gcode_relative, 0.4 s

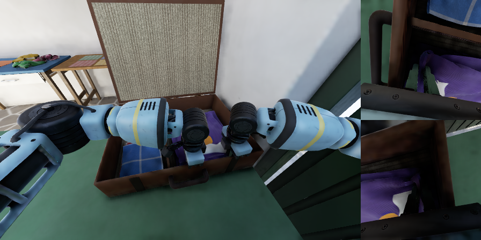R 486 -203 857, 7 -12 -99, -98 -20 -5, 10. L 450 -36 857, 4 0 -100, 98 20 4, 13. Base. Head 0 41. Camera 209 0 1286, 75 0 -66, 0 -100 0

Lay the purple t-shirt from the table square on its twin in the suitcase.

T1 G91 G1 X-0.4 Y0.3 Z0.4 A0.0 B0.0 C0.0 S18.4
T2 G91 G1 X0.0 Y0.0 Z0.0 A0.0 B0.0 C0.0 S17.8
